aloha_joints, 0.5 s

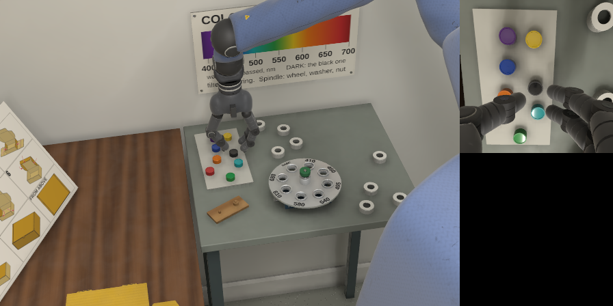R joints 110 7 -125 81 -61 25 -85, 861 39 53, -1 0 -100, -35 -94 1, 27, tips 0 -26 176, 15 23 178, -15 24 178. Torso joints 652. Camera -438 681 1226, 69 -33 -64, -47 -88 -5
[1.926, 0.124, -2.182, 1.422, -1.064, 0.431, -1.489, 0.18, 0.000, -0.026, 0.176, 0.015, 0.023, 0.178, -0.015, 0.024, 0.178, 0.652]

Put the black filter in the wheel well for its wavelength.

[1.911, 0.118, -2.182, 1.400, -1.057, 0.422, -1.478, 0.17, 0.000, -0.024, 0.176, 0.015, 0.023, 0.178, -0.015, 0.023, 0.178, 0.651]
